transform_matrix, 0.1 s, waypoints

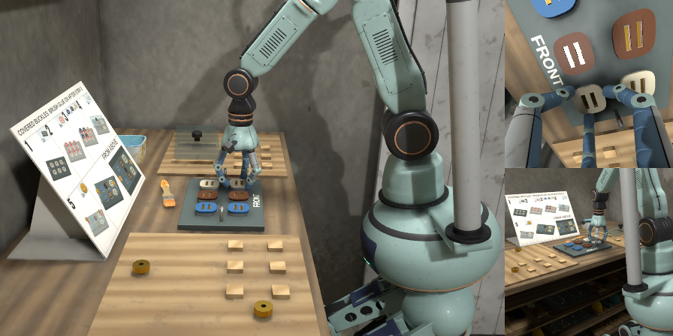R 358 -49 38, 0 2 -100, 68 -73 -2, 47, tips 0 -32 146, 28 15 146, -26 16 146. Base. Camera 361 1170 539, -3 -93 -36, -100 2 3
matrix: 0.730 0.684 -0.004 0.358 0.684 -0.729 0.022 -0.049 0.012 -0.019 -1.000 0.038; gripper: 0.047; thumb: 0.000 -0.032 0.146; index: 0.028 0.015 0.146; middle: -0.026 0.016 0.146
base: 0.000 0.000 0.000

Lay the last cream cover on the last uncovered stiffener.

matrix: 0.733 0.680 -0.006 0.358 0.680 -0.733 0.024 -0.049 0.012 -0.021 -1.000 0.034; gripper: 0.033; thumb: 0.000 -0.022 0.143; index: 0.017 0.008 0.143; middle: -0.017 0.009 0.143
